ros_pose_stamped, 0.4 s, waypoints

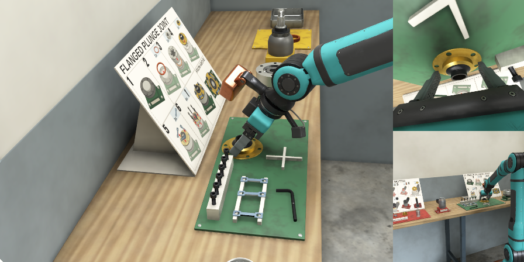R 693 -254 825, 53 -19 -83, 34 94 0, 82. Camera 654 687 1427, 13 -85 -51, -99 -11 -8
pose: {position: {x: 0.6928, y: -0.2541, z: 0.8253}, orientation: {x: 0.164, y: 0.941, z: -0.049, w: 0.291}}
gripper: {position: 0.0819}

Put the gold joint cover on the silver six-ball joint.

pose: {position: {x: 0.6929, y: -0.2541, z: 0.8255}, orientation: {x: 0.168, y: 0.941, z: -0.050, w: 0.289}}
gripper: {position: 0.0508}
